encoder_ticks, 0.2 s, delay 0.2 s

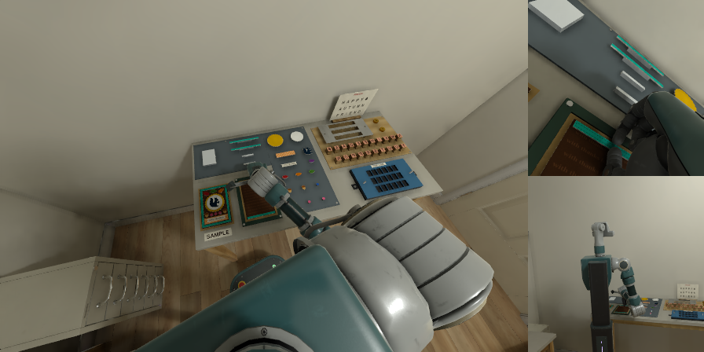R joints -8 15 -15 116 -10 -71 37, 445 -160 1, 5 -1 -100, 96 -26 5, 0, tips 18 35 106, 19 54 108, 7 44 67, -10 41 60, -22 40 54. Torso joints 787. Base. Head -28 60. Camera 110 -34 667, 44 -23 -87, -46 -89 0
1957,2220,1879,3367,1929,1240,2466,0,18,35,106,19,54,108,7,44,67,-10,41,60,-22,40,54,787,0,0,2048,1733,2736

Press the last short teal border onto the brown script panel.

1961,2220,1882,3383,1944,1208,2457,10,18,29,107,18,64,108,7,44,71,-10,40,62,-22,40,56,787,0,0,2048,1733,2736
